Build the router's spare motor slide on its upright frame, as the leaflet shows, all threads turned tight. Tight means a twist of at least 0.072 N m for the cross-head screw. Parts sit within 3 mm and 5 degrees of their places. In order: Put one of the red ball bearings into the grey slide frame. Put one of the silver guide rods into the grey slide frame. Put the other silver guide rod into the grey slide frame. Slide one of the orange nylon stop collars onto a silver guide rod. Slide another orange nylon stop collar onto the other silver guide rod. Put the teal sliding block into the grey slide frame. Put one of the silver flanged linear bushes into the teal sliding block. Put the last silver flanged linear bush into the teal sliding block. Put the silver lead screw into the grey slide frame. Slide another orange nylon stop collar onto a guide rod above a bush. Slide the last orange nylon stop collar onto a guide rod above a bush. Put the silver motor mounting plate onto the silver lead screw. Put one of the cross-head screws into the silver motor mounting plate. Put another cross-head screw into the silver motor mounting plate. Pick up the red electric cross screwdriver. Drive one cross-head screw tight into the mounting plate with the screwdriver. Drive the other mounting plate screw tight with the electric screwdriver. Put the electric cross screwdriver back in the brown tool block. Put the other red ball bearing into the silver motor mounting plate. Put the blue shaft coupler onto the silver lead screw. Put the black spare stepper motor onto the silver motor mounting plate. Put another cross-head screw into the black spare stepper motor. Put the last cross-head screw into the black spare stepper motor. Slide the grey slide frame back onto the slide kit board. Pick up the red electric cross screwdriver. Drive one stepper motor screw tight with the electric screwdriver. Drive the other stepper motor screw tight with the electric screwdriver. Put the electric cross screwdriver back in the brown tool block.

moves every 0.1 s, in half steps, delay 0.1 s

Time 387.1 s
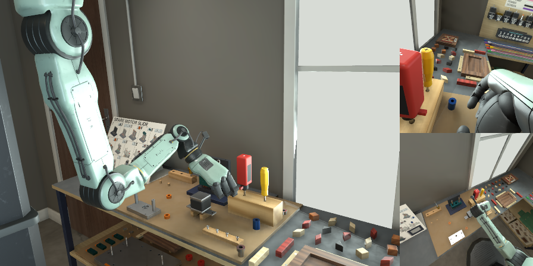C515 R517629517531592523558501418020t523529629i523584630m508552589r487548580e428592457

R514536409497506500500
R512540410499506498500
R514540409499506498500
R514538409498506501500
R511536412498506501500
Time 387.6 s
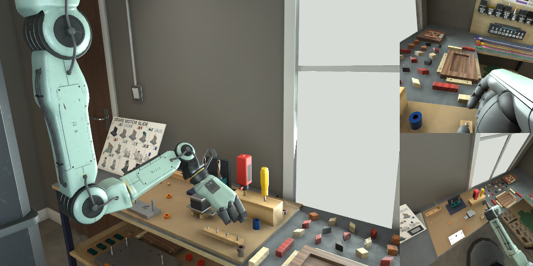C515 R521639492532593520554500416020t523529629i523584630m508552589r487548580e418592445

R511532422
R509524443499504498500
R505516464
R502506483
hold
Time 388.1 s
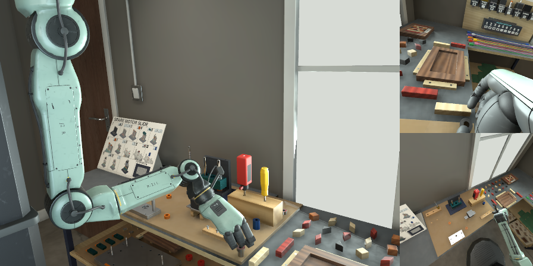C515 R523646476532593520551501414020t523529629i523584630m508552589r487548580e413592443

R501500502
hold
hold
hold
R499514498
